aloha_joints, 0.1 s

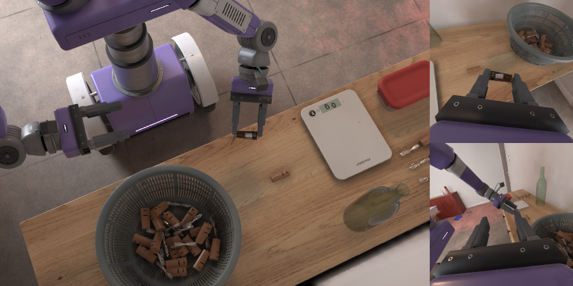R joints 25 40 4 100 61 77 41, 477 -116 270, 11 99 -11, 99 -12 -5, 55. L joints -38 69 -68 116 127 65 49, 561 150 135, 67 -38 -64, -50 -87 -1, 49. Torso joints 256. Camera 893 -97 1168, -30 15 -94, 41 91 1
[-0.661, 1.206, -1.181, 2.016, 2.223, 1.127, 0.848, 0.52, 0.428, 0.700, 0.073, 1.743, 1.056, 1.336, 0.713, 0.59, 0.256]

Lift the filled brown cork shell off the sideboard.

[-0.643, 1.194, -1.213, 1.968, 2.078, 1.230, 0.834, 0.42, 0.400, 0.751, 0.082, 1.709, 1.056, 1.303, 0.699, 0.59, 0.256]
